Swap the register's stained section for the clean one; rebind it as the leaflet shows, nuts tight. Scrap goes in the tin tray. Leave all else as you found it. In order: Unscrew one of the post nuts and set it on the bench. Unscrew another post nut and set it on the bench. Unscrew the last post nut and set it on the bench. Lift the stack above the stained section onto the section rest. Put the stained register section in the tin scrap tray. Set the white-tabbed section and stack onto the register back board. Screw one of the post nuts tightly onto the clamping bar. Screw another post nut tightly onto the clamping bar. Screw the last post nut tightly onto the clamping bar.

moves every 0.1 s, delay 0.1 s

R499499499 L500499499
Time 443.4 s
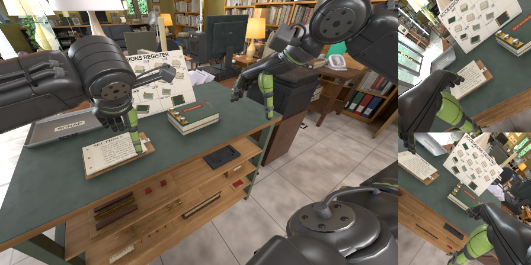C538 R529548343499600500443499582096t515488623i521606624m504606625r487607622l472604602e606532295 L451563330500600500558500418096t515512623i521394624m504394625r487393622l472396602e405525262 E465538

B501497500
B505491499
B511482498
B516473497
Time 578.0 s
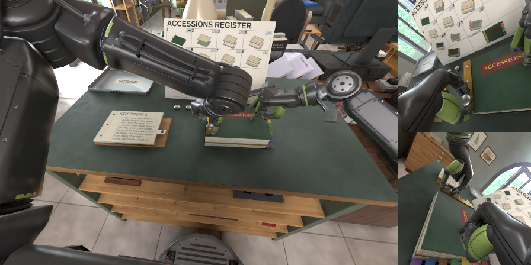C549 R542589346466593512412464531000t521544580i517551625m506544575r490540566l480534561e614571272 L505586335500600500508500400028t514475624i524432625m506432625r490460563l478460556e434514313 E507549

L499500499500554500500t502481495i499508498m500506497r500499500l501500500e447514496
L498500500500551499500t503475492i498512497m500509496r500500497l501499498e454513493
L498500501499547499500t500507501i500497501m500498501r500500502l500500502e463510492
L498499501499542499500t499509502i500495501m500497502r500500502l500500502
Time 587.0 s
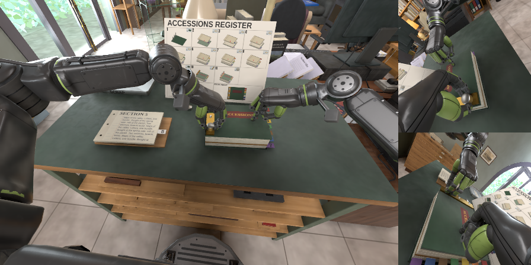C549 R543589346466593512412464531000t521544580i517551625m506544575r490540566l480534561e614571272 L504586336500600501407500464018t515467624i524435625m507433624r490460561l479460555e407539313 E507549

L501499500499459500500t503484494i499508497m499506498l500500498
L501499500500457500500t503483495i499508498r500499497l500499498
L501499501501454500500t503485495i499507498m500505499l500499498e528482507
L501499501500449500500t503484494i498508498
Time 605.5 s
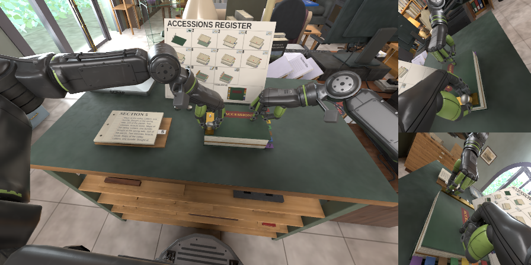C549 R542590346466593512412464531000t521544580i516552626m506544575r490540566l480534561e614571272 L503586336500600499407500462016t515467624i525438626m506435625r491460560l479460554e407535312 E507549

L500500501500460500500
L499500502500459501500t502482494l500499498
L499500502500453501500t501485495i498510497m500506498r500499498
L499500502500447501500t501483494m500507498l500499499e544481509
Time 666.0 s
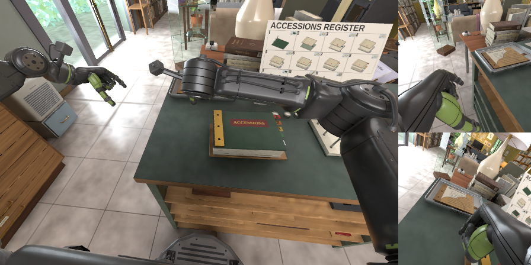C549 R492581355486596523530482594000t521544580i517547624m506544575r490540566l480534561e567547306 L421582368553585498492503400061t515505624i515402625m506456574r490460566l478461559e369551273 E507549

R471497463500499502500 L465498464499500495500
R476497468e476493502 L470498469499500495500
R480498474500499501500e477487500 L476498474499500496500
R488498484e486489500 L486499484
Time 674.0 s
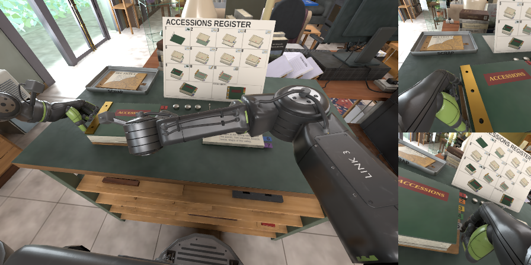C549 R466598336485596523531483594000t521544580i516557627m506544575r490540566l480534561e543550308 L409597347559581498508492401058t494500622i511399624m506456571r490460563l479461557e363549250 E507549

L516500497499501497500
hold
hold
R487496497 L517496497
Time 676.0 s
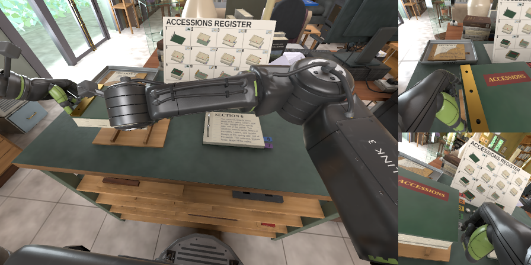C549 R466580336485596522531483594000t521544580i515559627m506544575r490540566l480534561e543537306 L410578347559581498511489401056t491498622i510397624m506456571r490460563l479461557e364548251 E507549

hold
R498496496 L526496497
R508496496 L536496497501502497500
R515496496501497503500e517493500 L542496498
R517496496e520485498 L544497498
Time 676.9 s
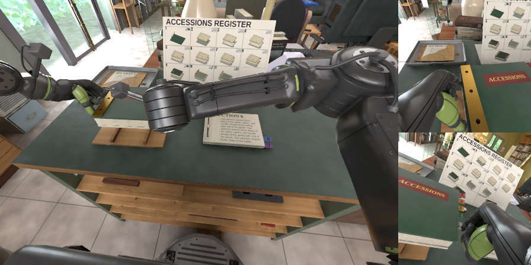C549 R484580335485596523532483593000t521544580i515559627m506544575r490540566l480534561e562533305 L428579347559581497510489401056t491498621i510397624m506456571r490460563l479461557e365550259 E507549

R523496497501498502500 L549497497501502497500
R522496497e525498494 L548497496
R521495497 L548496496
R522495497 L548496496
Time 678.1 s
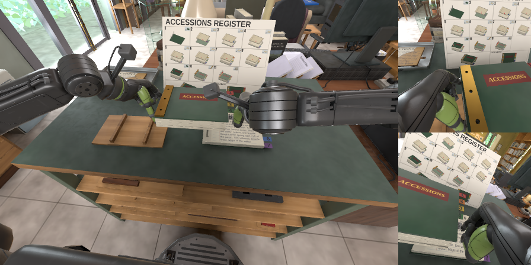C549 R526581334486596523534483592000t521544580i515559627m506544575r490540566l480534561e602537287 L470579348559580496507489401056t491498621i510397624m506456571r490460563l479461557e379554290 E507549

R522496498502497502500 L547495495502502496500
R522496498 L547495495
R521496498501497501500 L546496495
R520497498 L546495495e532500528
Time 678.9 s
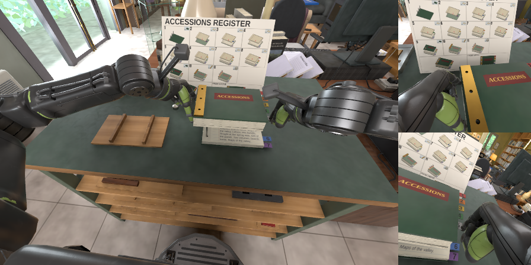C549 R552580334487596524536482592000t521544580i515559627m506544575r490540566l480534561e620541265 L497579349560580495506490401056t491498621i510397624m506456571r490460563l479461557e397554308 E507549

R499496499 L524495494
hold
hold
hold
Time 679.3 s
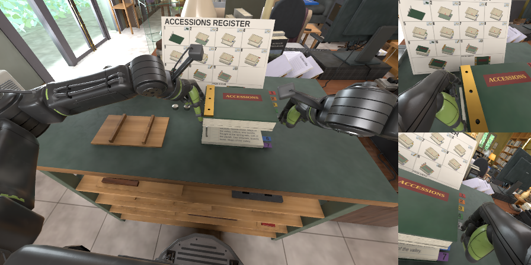C549 R556580334486596524536482591000t521544580i515559627m506544575r490540566l480534561e622542262 L501580349560580495506490401056t491498621i510397624m506456571r490460563l479461557e400555309 E507549

R486499499 L511497494
R486503499502495502500 L511500493502501497500
R486505499 L511502493502500497500
R486504499502495502500 L511501493502500497500
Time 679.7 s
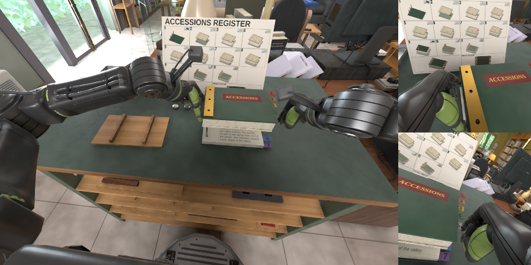C549 R556582334486596525535481592000t521544580i515559627m506544575r490540566l480534561e622543262 L501581349560580496506491401056t491498621i510397624m506456571r490460563l479461557e400556309 E507549

L511499493
hold
hold
R487497499 L512497494
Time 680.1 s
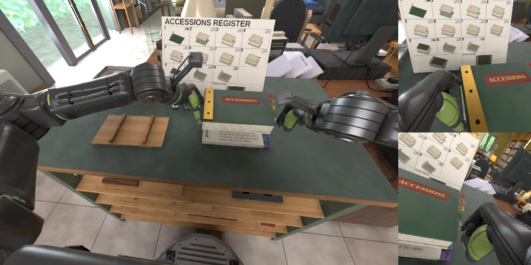C549 R556584334486596525535481592000t521544580i515559627m506544575r490540566l480534561e622544262 L501582348560580497507492401056t491498621i510397624m506456571r490460563l479461557e399556309 E507549

R487499499 L512498494
R487500498 L512498494
R487499498 L512498494
R487499499 L512498494
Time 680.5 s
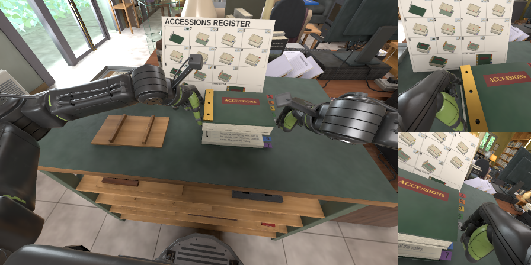C549 R556585334486596525535481592000t521544580i515559627m506544575r490540566l480534561e622545262 L501584348560580497507491401056t491498621i510397624m506456571r490460563l479461557e399557309 E507549

R487500499 L512498494
R487501498 L512499494
R487501498e497497505 L513500494
R487501499 L512499494
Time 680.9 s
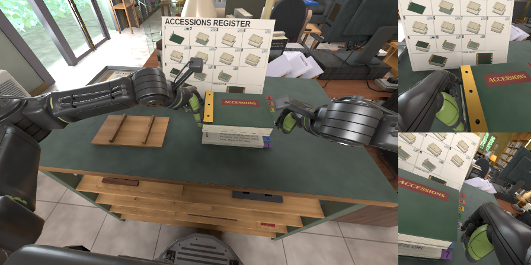C549 R556587334486596525535481592000t521544580i515559627m506544575r490540566l480534561e622545262 L501585348560580497507492401057t491498621i510398624m506456571r490460563l479461557e399558309 E507549

R486500499 L512500494
R487499499 L512499495
L512496494
hold
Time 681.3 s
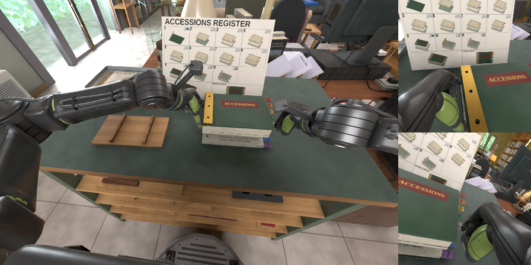C549 R556588334486596525535481592000t521544580i515559627m506544575r490540566l480534561e622545262 L501587348560580497507491401057t491498621i510398624m506456571r490460563l479461557e399559308 E507549

L512495494
hold
R487499498 L512497494
R487501498502497501500 L513500494
R486502498 L512501494
R486502499 L511501495
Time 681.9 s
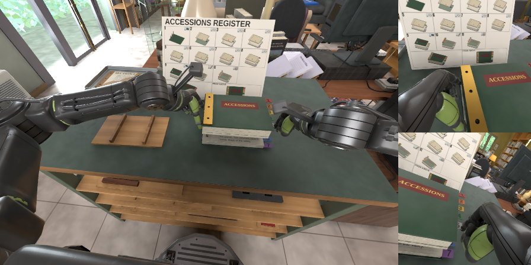C549 R556589334487596526535480591000t521544580i515559627m506544575r490540566l480534561e622546262 L501588348559580497507491401057t491498621i510398624m506456571r490460563l479461557e399560308 E507549

R486503498 L512501494
R487503497 L513501494501502496500
R487502497 L512501494
R486502499 L511501494
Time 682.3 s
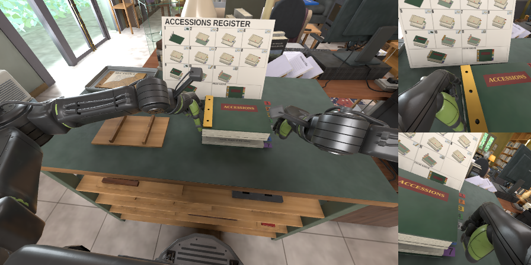C549 R556592334487596526535480591000t521544580i515559627m506544575r490540566l480534561e622547262 L501591348560580497506492401057t491498621i510398624m506456571r490460563l479461557e399561308 E507549

R487502500 L512501494
R488502500 L513501494
R487502499501496502500 L513501494501501497500
R486502499 L512500494
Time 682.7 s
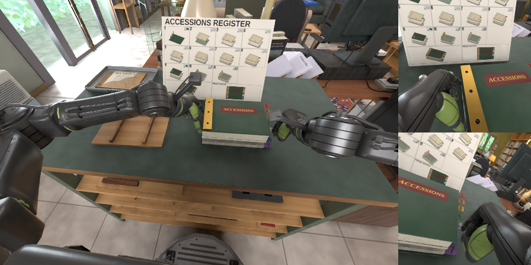C549 R556595334487596526535480591000t521544580i515559627m506544575r490540566l480534561e622548262 L501594348560580497506492401057t491498621i510398624m506456571r490460563l479461557e399563307 E507549

R486502499 L512501494
R486503498 L512501494e506502503
R486503498 L512501494
R486502499 L512499494
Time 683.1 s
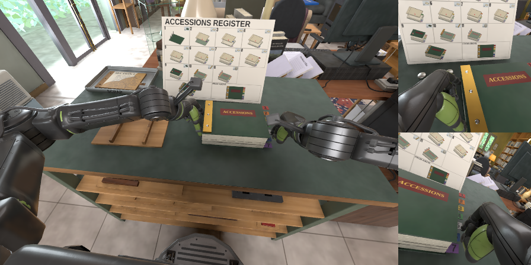C549 R556598334487596526535480591000t521544580i515559627m506544575r490540566l480534561e622550263 L501597348560580497507492401057t491498621i510398624m506456571r490460563l479461557e399564307 E507549

L512499494
hold
hold
R489498500 L510498495502503497500
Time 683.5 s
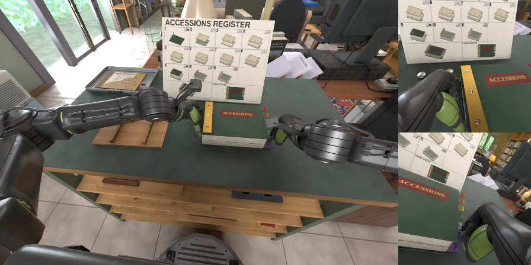C549 R556599334486596526535480591000t521544580i515559627m506544575r490540566l480534561e622550263 L501597349560580497506492401057t491499621i510398624m506456571r490460563l479461557e399564307 E507549

R491498501500497501500 L507499496503504497500
R493498501 L504499496503505497500
R495498501 L502499497503505498500
R497499502501498501500 L501499498503504499500
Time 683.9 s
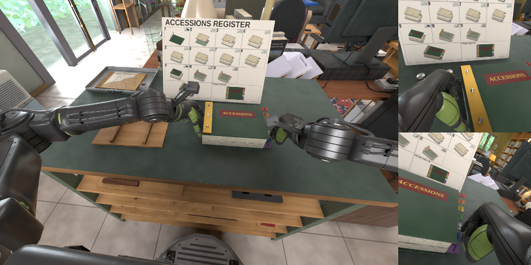C549 R557599335486596526535480592000t521544580i516555626m506544575r490540566l480534561e622550262 L500598349560580496501495400058t498501623i511400624m506456571r490460563l479461557e396564305 E507549

R499499502501499501500 L500499498503504499500
R500498501 L498499499503504499500
R501498501500500500500 L497499499502504499500m500500499l500500499
R503499502 L496499500502504499500
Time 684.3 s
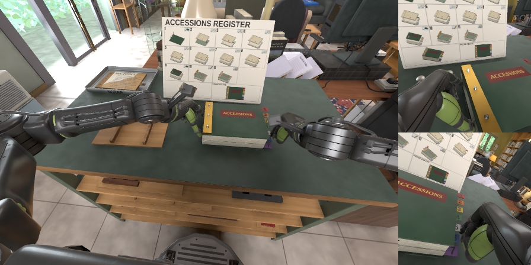C549 R558599336486595526535480592000t521544580i517549625m506544575r490540566l480534561e623550262 L498598349560580496495499400058t508503625i514403626m506456571r490460563l479461557e394564304 E507549

R504499502 L495500501502503499500
R503499500500501500500 L496500500502502500500t503499500
hold
R500499499
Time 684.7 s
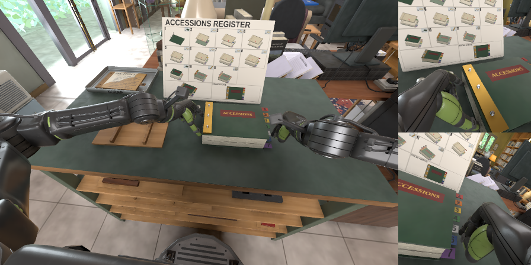C549 R559599337486596526536480591000t521544580i517547624m506544575r490540566l480534561e623551262 L496599349560580496491501400056t515502625i515405626m506456570r490460563l479460556e392564302 E507549

L499499500t500500499i500500499m500500504r500500503l500500503
Lt500501500i500499500m500500503r500500502l500500502
Lt500502499i500498499m500500503r500500503l500500503
Lt500499500i500501500r500500501l501500501
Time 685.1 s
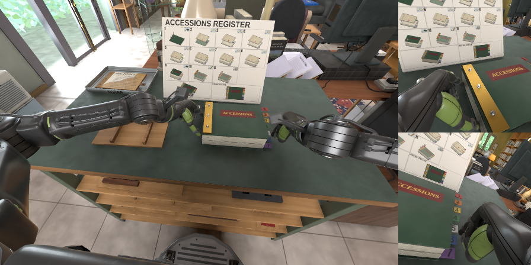C549 R559599337486596526536480591000t521544580i517547624m506544575r490540566l480534561e623551261 L496599350560580496491501400058t515503625i515404626m506456574r490460566l478461559e392564302 E507549

Li501501500m500500502
Lt500502500i503497500m499499515
Lt500507500i506494500m499482538
Lt500509499i506493500m500451547
Lt500508498i504495499m501442532
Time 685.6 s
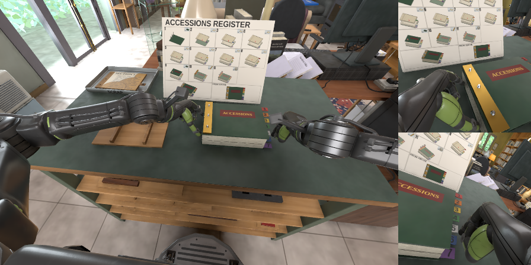C549 R559599337486596526536480591000t521544580i517547624m506544575r490540566l480534561e623551261 L496599350560580496491501400062t515505625i518401626m505454593r490460566l479461559e392564302 E507549

Lt500504499i502495499m501456512
Li503495498m501482500
Li504494498m500493500
Lt500498501i504499500m500501500
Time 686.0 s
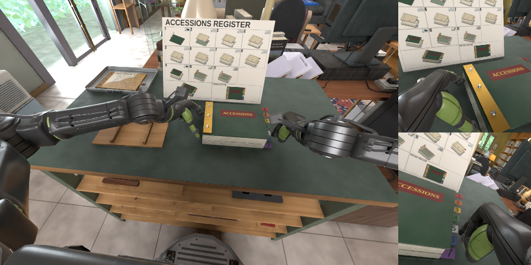C549 R559599337486596526536480591000t521544580i517547624m506544575r490540566l480534561e623551261 L496599350560580496491501400096t515512623i521396624m506396625r490460566l479461559e392564302 E507549

R503494499 L498495499t500489501i502515501m500512500
R508488498 L493488500t500488501i501515501m500511499
R509478497 L491478500t500487501i501513501m500511500
R508469498500499499500 L492470500i500511500m500512500
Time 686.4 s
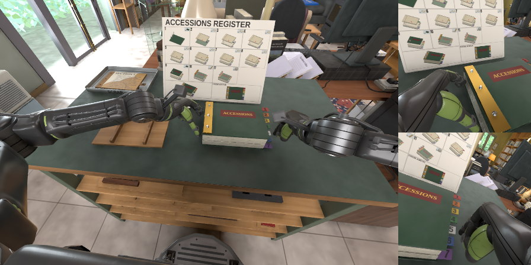C549 R561596336486596526536480591000t521544580i517547624m506544575r490540566l480534561e624549258 L494595350560580496491501400081t515503624i524408625m506405625r490460566l479461559e390562301 E507549

R503468499501494499500 L493469503501502503500i500512500m500512500
R498471502502487499500 L494473508502505506500t500498498m500512500
R491481504503478498500 L498484513503508509500t500492499i500512500m500512500
R485492505505470497500 L502496517505510512500t500490500i500505500m500511500
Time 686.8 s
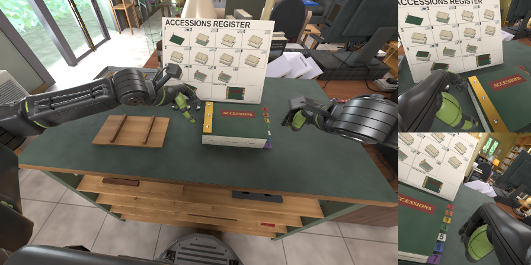C549 R562583337484595526523478595000t521544580i517547624m506544575r490540566l480534561e626546254 L492584353555583495486503401060t515495625i524421625m506420625r490460566l479461559e391555303 E507549

R481498506505465497500e503498491 L504503519505512514500t500489500i500505500m500505500
R480500506505464497500 L504505519505512514500t500489500i500503500m500503500e518489514
R480499506506465498500 L503505518505512513500t500499500
R482499506506468498500 L502504516505511512500t500500499i500504500m500503500r500500498l500500499
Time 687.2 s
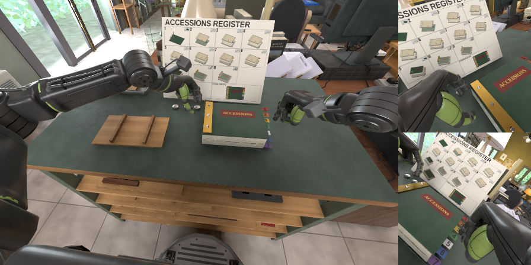C549 R554582340477595523473471592000t521544580i517547624m506544575r490540566l480534561e626545253 L492585361536593493468505405039t515482625i524428626m506428625r490460566l479461559e399551309 E507549

R483499506505470498500 L502504515505510512500t500499500i500501500m501500500r500500501l500501500
R482499506505470498500 L502504516505510512500t500495500i500501500m500501500r500500499l500500499
R482499505505470498500e491515524 L502504516505510512500t500497500i500499500m500499500r500500501l500500501
R482499505505468497500 L503504516505511512500t500497500i500501500m500501500l501500500
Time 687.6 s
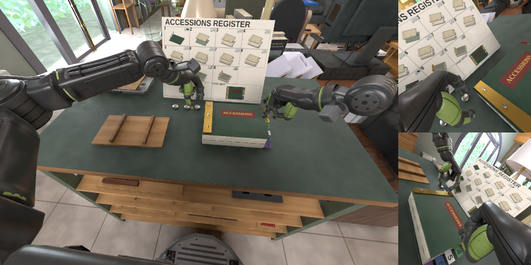C549 R546582343471594518435467568000t521544580i517547624m506544575r490540566l480534561e623548261 L493588368517598495453504412035t515480624i524430626m506430625r490460565l479461559e406549313 E507549

R482499505506468497500 L503504516505511512500t500498500i500499500m500499500l500500501
R485502504505475499500 L502505512504508509500t500498500
R490508502503485500500 L501506507503505506500
R495510500502493499500 L500505502
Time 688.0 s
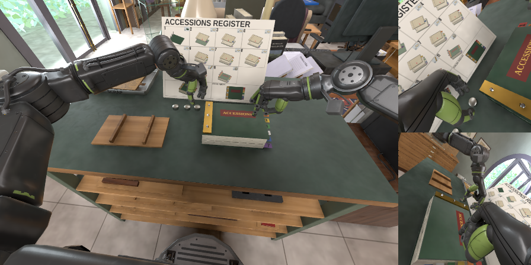C549 R540583345468594512413466535000t521544580i517547624m506544575r490540566l480534561e617554271 L493591374502600499441500420034t515478624i524429626m506429625r490460566l478461560e413548316 E507549

R498509499 L499503499
R499509499500500500500 L499503499
R499509499 L499503499
R500509500 L499504499
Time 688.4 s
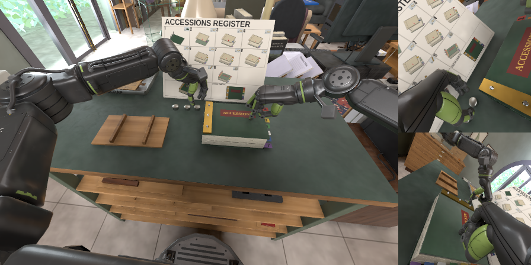C549 R539588345468594511411466531000t521544580i517547624m506544575r490540566l480534561e617556272 L494593375500600500440500420034t515478624i524429626m506429625r490460566l478461560e413549316 E507549

R500510499 L499503499
R500510499 L500502500
hold
hold
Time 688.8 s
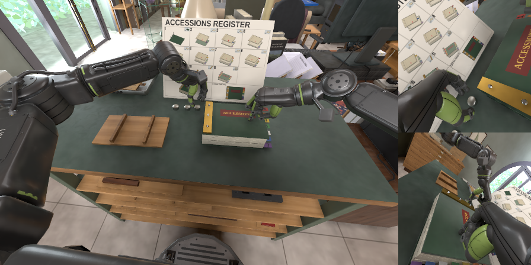C549 R539588346467593512412464532000t521544580i517547624m506544575r490540566l480534561e617556272 L494594375500600500440500420034t515478624i524429626m506429625r490460566l478461560e413549317 E507549

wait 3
L499500500
hold
hold
L499499500
hold
hold
L500506502
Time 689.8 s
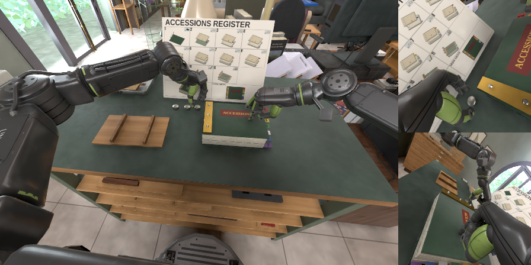C549 R539588346467593512412464532000t521544580i517547624m506544575r490540566l480534561e617556272 L493594376500600500440500420034t515478624i524429626m506429625r490460566l478461560e413549317 E507549

L500512503
L500514502
L500512501
L500511500
